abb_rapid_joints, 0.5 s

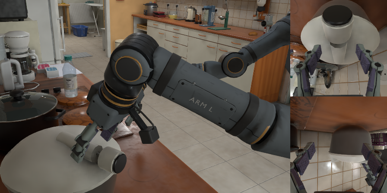R joints 47 -17 40 47 -64 -77, 666 140 956, 23 84 -49, -96 27 0, 97. L joints 27 57 86 68 -87 -17, 578 468 1070, 46 -19 -87, 29 96 -6, 75. Torso joints 762. Camera 350 905 1371, 25 -89 -37, -96 -27 2
T_ROB_R: MoveAbsJ [46.8,-16.8,39.7,47.2,-64.4,-77.5], vmax, fine, tool0;
T_ROB_R: g_MoveTo 96.9;
T_ROB_L: MoveAbsJ [26.9,56.6,85.7,67.9,-87.2,-17.4], vmax, fine, tool0;
T_ROB_L: g_MoveTo 75.0;
Set_torso [762.2];

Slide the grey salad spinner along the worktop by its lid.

T_ROB_R: MoveAbsJ [46.9,-16.8,39.7,47.2,-64.4,-77.5], vmax, fine, tool0;
T_ROB_L: MoveAbsJ [25.6,55.7,85.1,67.3,-85.7,-18.6], vmax, fine, tool0;
T_ROB_L: g_MoveTo 35.0;
